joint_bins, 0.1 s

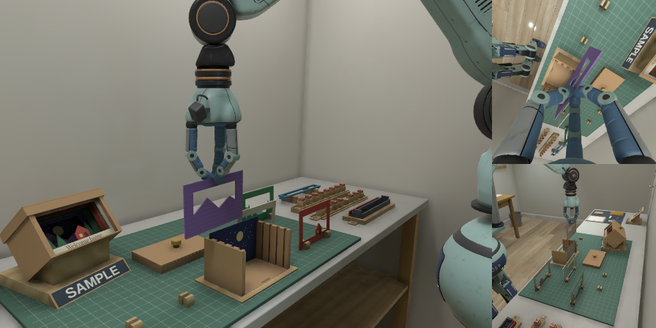R joints -41 25 97 -8 54 46, 377 326 215, 0 -4 -100, 100 0 0, 0, tips 0 -8 147, 6 5 146, -5 5 146. Torso joints 286. Base. Camera -72 778 349, 63 -75 -17, -76 -65 2

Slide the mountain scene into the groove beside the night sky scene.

134 123 136 128 124 122 2 128 128 128 128 128 128 128 128 128 128 128 128 128
